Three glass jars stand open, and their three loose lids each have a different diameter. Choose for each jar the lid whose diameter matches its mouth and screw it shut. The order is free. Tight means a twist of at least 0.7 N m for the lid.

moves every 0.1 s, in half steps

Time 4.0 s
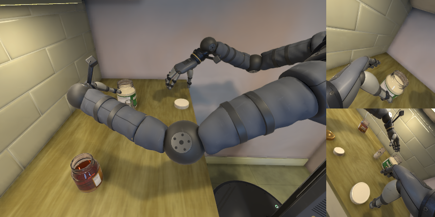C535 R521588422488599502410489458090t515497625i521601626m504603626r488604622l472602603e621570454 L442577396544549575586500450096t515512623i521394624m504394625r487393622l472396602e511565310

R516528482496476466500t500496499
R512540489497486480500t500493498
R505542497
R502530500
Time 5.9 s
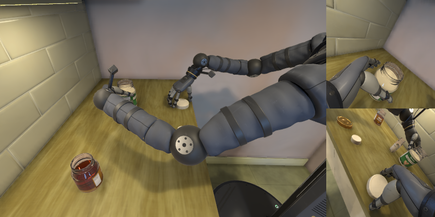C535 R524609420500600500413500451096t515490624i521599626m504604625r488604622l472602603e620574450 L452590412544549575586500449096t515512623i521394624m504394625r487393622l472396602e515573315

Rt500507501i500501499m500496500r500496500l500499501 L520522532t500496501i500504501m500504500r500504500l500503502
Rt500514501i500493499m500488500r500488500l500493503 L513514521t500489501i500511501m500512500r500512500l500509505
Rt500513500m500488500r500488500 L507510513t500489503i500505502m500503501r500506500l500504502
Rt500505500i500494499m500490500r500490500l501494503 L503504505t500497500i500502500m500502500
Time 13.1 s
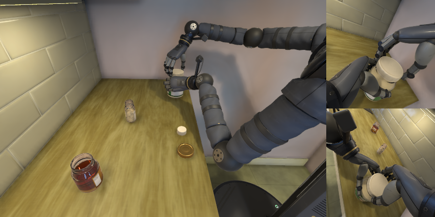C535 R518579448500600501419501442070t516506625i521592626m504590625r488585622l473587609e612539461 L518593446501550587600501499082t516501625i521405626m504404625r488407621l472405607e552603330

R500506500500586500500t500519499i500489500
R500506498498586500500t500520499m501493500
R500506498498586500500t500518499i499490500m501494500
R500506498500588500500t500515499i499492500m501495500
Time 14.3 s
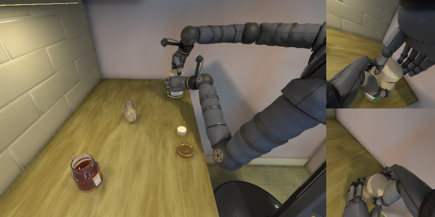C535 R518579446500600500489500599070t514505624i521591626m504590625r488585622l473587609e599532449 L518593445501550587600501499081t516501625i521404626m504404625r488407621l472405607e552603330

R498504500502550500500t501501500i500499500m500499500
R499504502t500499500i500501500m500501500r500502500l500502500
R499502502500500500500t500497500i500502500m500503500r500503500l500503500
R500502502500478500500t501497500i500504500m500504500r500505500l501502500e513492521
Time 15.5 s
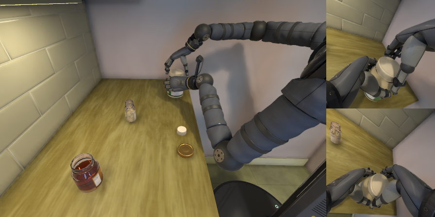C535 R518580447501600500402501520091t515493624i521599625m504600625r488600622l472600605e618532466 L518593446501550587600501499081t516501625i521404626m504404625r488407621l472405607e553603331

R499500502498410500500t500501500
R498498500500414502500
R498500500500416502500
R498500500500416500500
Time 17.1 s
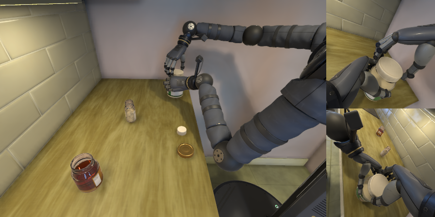C535 R518579447500600501431501428073t516504625i521592625m504592625r488587622l473586609e610537460 L518593446501550587600500499081t516501625i521404626m504404625r488407621l472405607e552603331

R502502500500586500500t502540494i499476499m500487499
R500502498500584502500t502543492i499474499m500485499
R497502497500582502500t502543491i499472498m500483498r500498500l500499500
R498504499498584500500m501483498r500497500l500498500e508494506
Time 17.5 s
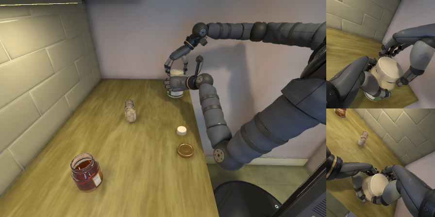C535 R519580447500600501401500489069t515507625i521591625m503591625r488586622l473587609e620533467 L518593446501550587600501499082t516501625i521404626m504404625r487407622l472405607e552603331

R496504499498590500500e492510494
R496504499500594500500t502543490r500494500
R496504501500594500500
R496506501500596500500
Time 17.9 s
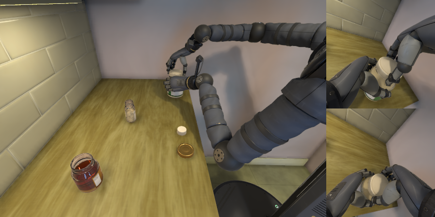C535 R518580447500600500411500546069t515507625i521591625m504590625r487584622l473586609e616534464 L518593446501550587600501499082t516501625i521404626m504404625r487407622l472405607e553603331

R496506501500596500500e439492451
R498506500500592500500
R499506502500580498500
R499506502500568498500
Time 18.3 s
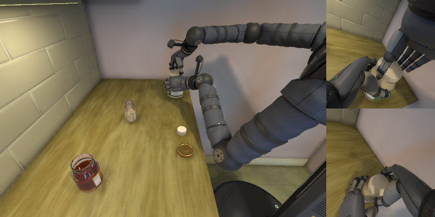C535 R518580446499600500457500590069t511506624i522589626m505590625r488584622l473586609e604533454 L518593446501550587600500498082t515501625i522404626m504404625r487407622l472405607e552603331

R500506502501564498500t508545490r500495499 Lm500515500r501507500
R505506503500556498500t514546491i497476498r500495499e460496452 L498504499500496500500
R505506503500536498500t521546491i496478497m498484498
Rt527546491 Lt503455496
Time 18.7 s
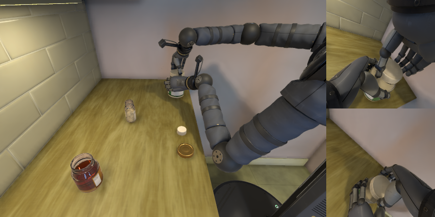C535 R517580446498600502488498599067t498507622i524586626m507590625r488587621l473586609e598532446 L519592445504549587600499495082t512502624i522406626m505405626r488407622l472405607e551603330

R505504505497510497500t531546491m496483498
Rt532546491r499493500
Rt519532498i497486499m498489499r499495500 Lt506455496m499514499
Rt504507501i499497500m500497500r500499500
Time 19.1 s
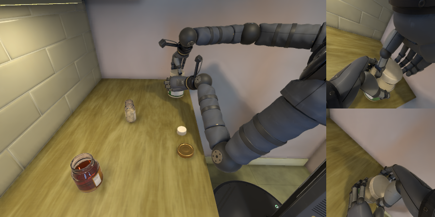C535 R517580446499600501487499599068t500506623i525586626m507591625r488586621l473586609e598532446 L519592446505549587600499494082t512502624i522406626m505405626r488407622l472405607e551603330

R503502505t498499499i500501500m500501500r501502500l500501500 Lt507455496
Rt500498500i499503500m500502500r501503500
R505498503t501497500i499504500m500504500r500504500l500504500
R502496500t503495500i499505500m500505500r500506500
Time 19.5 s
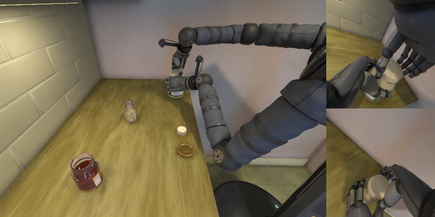C535 R518580447500600501492499600075t498502622i525590626m508594625r488590621l472589609e597532446 L518593446502549587600501498082t516502625i522406626m504405626r488408622l472405607e552604330

R500496498t509487501i498512500m498513500r499513500l500509497 Lt504455496i498521501r500505501
R498498499t512485500i497513499r499516500l500511495
R498494499t510490500i497508499m497508500r499511500
R500482498t509495500i498504499l500508496e500480500
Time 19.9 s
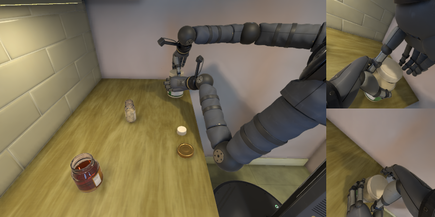C535 R518578447500600500492500600096t510488622i522603625m505606625r487606622l473598606e597532445 L518593446500550587600501499082t517502625i521405626m504405626r488408622l472405607e553604331

R500470500t505499500l499507497e499466502
R500454500t503501501e498462499
R500446500
R500450500
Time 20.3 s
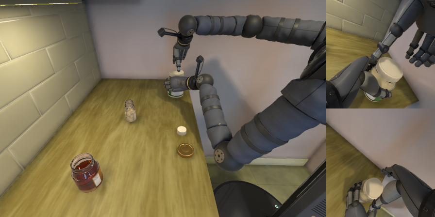C535 R518568447500600500493500600096t514488623i521605624m504606625r487606622l472602604e597525445 L518593445500550587600501499082t517502625i521405626m504405626r488408622l472405607e553603331

R498464500t501501500e501472498 Lt502455496
R498482500e497480497
Re502492500
hold
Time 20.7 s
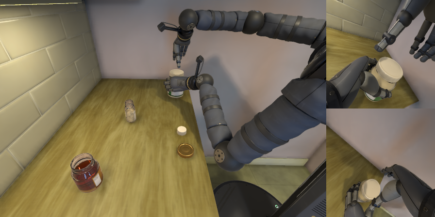C535 R518565447500600500492500600096t515488623i521605624m504606625r487606622l472602603e597521445 L518593445500549587600501499082t517502625i521405626m504405626r488408622l472405607e553603331

hold
Lt501455496
hold
L498500500
L498490500
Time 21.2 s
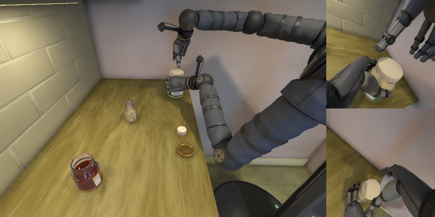C535 R518565447500600500492500600096t515489623i521605624m504606625r487606622l472602603e597521445 L518593446500550587600501499082t516502625i521405626m504405626r488407622l472405607e553603331

L493478498
L484466494501504498500e472486496
R501498496500498500500t500509502i500492501m500494500r500494500l500495503 L470456487502510500500e455478484
R503498485500492500500t500515502i500486501m500488500r500488500l500490505 L451462475502516501500e441470467
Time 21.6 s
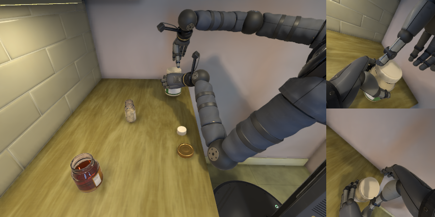C535 R517565447500600500491500600093t515493624i521600626m504603625r487603622l472599605e597521445 L513588444505550586600500494082t513501625i520405626m503404626r487407622l472405607e548601330

R504498474500486500500i500487500m500489500r500488500l500490505 L434474465502520501500e430464449
R503500462500476500500t500508500i500489500m500489500r500489500l500490503 L418484458502522500500e422454434
R503500452500468500500i500496500m500489500r500490500l500496501 L411488456502524500500e420440431
R503500446500464500500t499501498i500496500m500495500r500495500l500497501 L409490454500526500500e422430430
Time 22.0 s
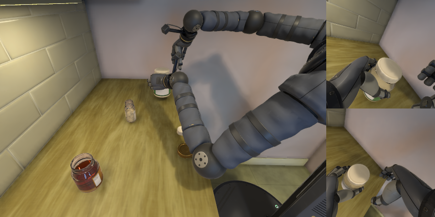C535 R517565440500600500475500597069t516504625i521587626m504589626r487589622l472588609e598520447 L499586437518550585598499480082t513501625i520405626m503404626r487407622l472405607e532592318

R505498443500462500500m500495500r500496500l500499500 L409490456500526502500t506455496e425422438
R504498441500460500500t500504500i500498500 L409490456500526502500
R504500441500462500500t500502500m500499500 L407490455500524500500e449430467
R505500443500462500500t501512500i500493500m500497500 L405490455502522500500e467452490
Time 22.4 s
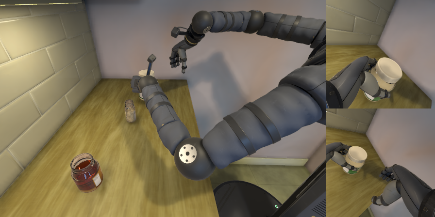C535 R518566427500600501449500586063t515507625i521585625m504585626r487586622l472587609e600520449 L480586428534550580592499461081t513501625i520405626m503404626r487407622l472405607e518576307

R505500443498462500500t500501500i500499500m500499500 L410492458502522500500e478470511
R505498443498462500500t500509500i500496500m500497500 L414490459502522500500
R505498443500462500500t500496500i500503500m500501500 L423496463500522500500t507455496
R505498443500460500500i500503500 L440506471500518502500
